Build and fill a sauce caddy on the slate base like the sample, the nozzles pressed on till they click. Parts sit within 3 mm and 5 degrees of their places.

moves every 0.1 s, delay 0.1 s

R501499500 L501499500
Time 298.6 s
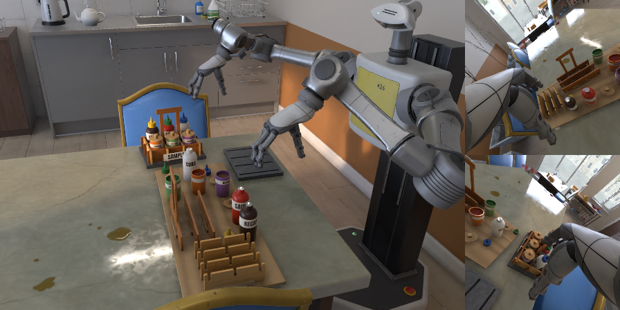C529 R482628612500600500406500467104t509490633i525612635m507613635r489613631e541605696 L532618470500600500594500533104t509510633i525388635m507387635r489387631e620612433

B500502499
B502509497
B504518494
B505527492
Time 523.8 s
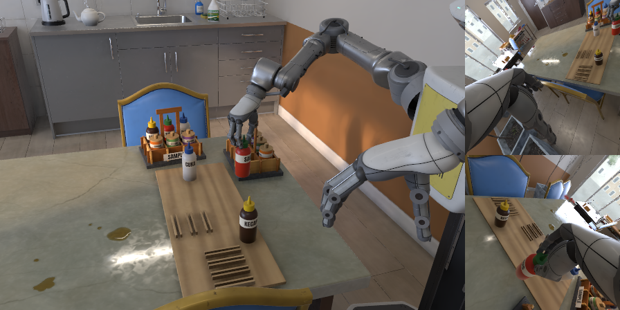C529 R513640542500600500432500426022t515532634i526570636m507569635r489547560e597570613 L552584360500600500594500465104t509510633i525388635m507387635r489387631e633588311

R502491536500480500500t501519494
R502491536500480500500t501519494
R502491536500479499500t501519494
R502491535501479499500t501519494e498497499
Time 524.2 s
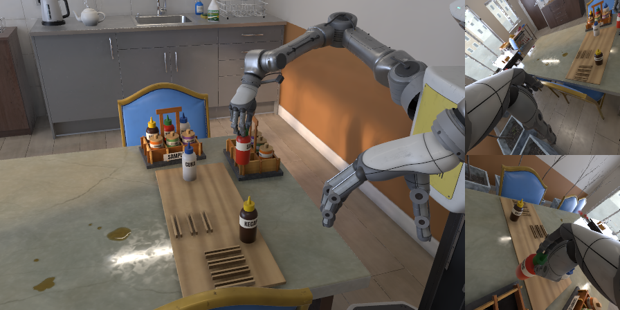C529 R514636557499600500456500410022t515532634i526570636m507569635r489547560e601567614 L552584360500600500594500465104t509510633i525388635m507387635r489387631e632588311

R502491535501479499500t501519494
R502492536501479499500t501519494m499491497
R503493536500479499500t501519494
R503494535500479499500t501519494
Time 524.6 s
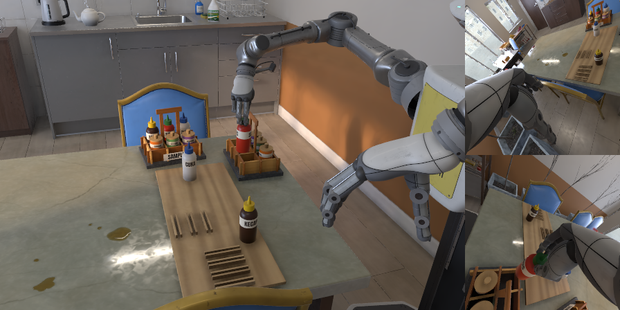C529 R515633570499600499480499402021t515532634i526570636m506569635r489547560e600567614 L552584360500600500594500465104t509510633i525388635m507387635r489387631e633588311

R503496536501479499500t500519494
R502499533502480499500t500519494
R502503528501483499500t500519494
R503509522501487499500t500519494
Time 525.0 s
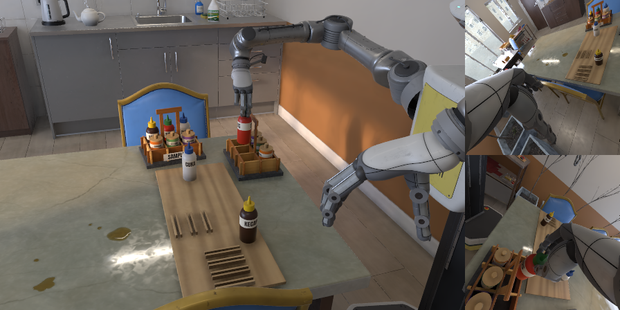C529 R515633584499600499507499400021t515532634i526570636m506569635r489547560e596570613 L552584360500600500594500465104t509510633i525388635m507387635r489387631e633588311

R503517515502491499500t500519494
R502520509502495499500t500519494
R501517503501497499500t500519494
R502511500t500519494e494504498
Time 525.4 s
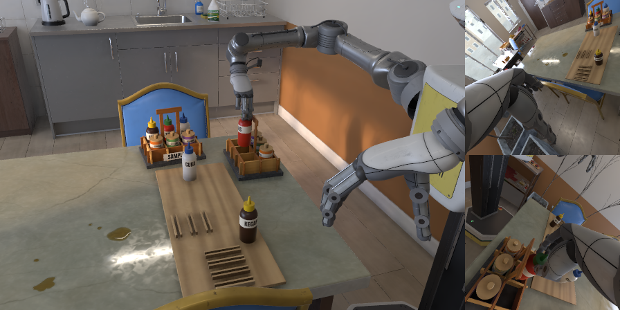C529 R516641589500600500517500401021t515532634i526570636m506569635r489547560e593574612 L552584360500600500594500465104t509510633i525388635m507387635r489387631e633588311

R502504500t500519494e496499498
Rt500519494
Rt500519494
Rt500519494
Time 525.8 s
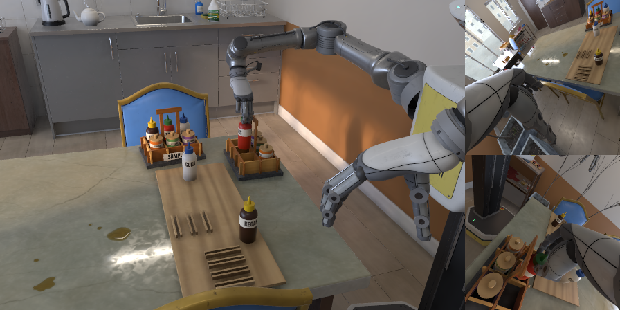C529 R516642589500600500517500401021t515532634i526570636m506569635r489547560e592573612 L552584360500600500594500465104t509510633i525388635m507387635r489387631e633588311

Rt499519494
R501498499t499519494
R501498498t499519494m500492497
Rt499519494
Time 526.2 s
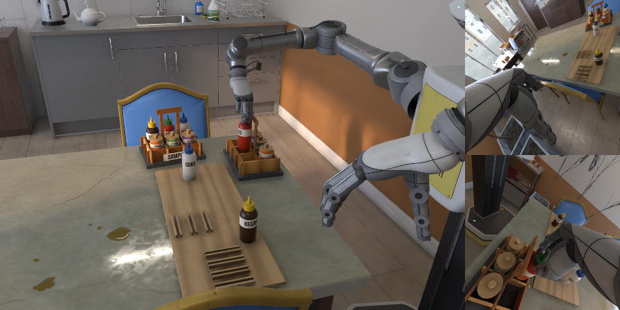C529 R516642588500600500517500401021t515532634i526570636m506569635r489547560e592573612 L552584360500600500594500465104t509510633i525388635m507387635r489387631e633588311

Rt499519494
Rt499519494
Rt499519494
Rt499519494
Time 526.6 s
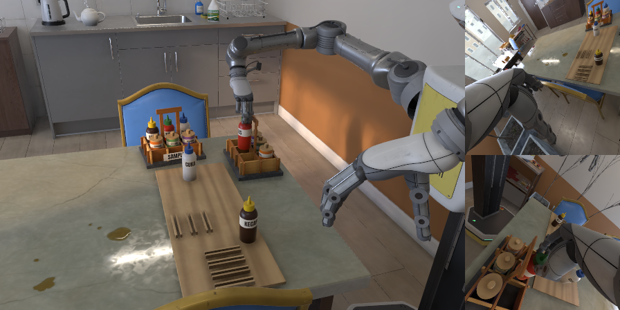C529 R516642588500600500517500401021t515532634i526570636m506569635r489547560e592573612 L552584360500600500594500465104t509510633i525388635m507387635r489387631e633588311

R501500499t499519494
R501502499499501499500t499519494
R501509499t499519494
R501515499t498519494
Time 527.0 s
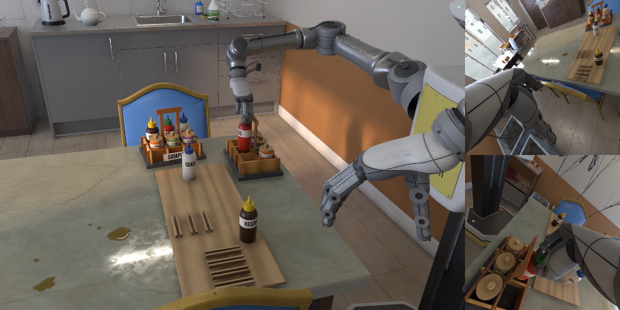C529 R516644588501600499516499401021t515532634i526570636m506569635r489547560e592574612 L552584360500600500594500465104t509510633i525388635m507387635r489387631e633588311

R501521499t498519494
R501522500t498519494
R501519500t498519494
R501514500t498519494
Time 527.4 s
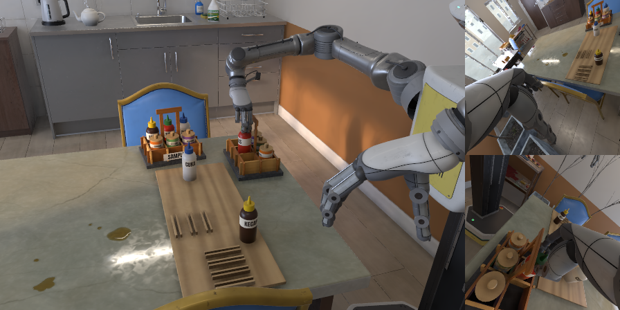C529 R516654588501600499516499401021t515532634i526570636m506569635r489547560e590578612 L552584360500600500594500465104t509510633i525388635m507387635r489387631e633588311

Rt498519494
R502501500t498519494
Rt498519494
Rt498519494
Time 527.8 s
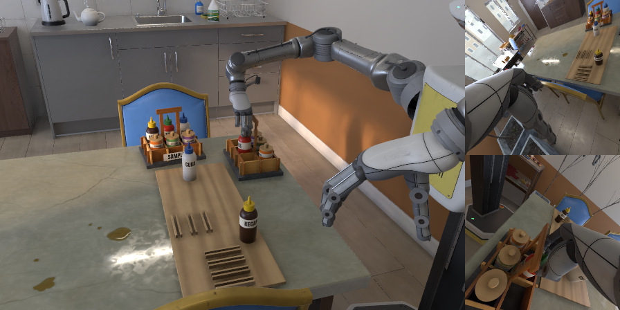C529 R516655588501600499516499401021t515532634i526570636m506569635r489547560e590579612 L552584360500600500594500465104t509510633i525388635m507387635r489387631e633588311

Rt498519494
R501501500t498519494
R501504500t498519494
R501504499t497518494
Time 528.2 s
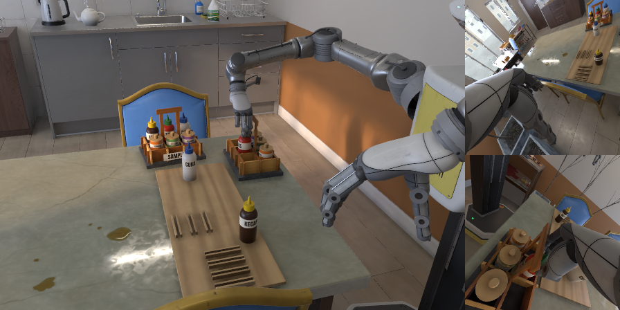C529 R516657588501600499516499401021t515532634i526570636m506569635r489547560e590580611 L552584360500600500594500465104t509510633i525388635m507387635r489387631e633588311

Rt497518494
Rt497519494i499489497
Rt497519494
R501500500t498514496i499492498m500494498
